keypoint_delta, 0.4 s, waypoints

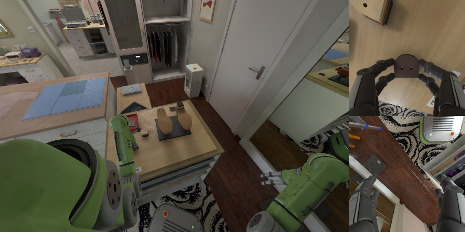R 528 667 143, 0 100 0, -94 0 34, 126, tips 18 -74 147, 18 74 147, -18 74 147, -18 -74 147. L -284 716 384, 0 100 0, 63 0 -78, 49, tips 18 32 146, 18 -33 147, -18 -35 146, -18 35 146. Base. Head 20 47. Camera 766, 0 73 68, 100 0 0

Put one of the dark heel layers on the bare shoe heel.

R500500500500500500500500500i500500500m500500500r500500500 L518464524463500499539501499t500494499i500508499m500509498r500492499 B500500500
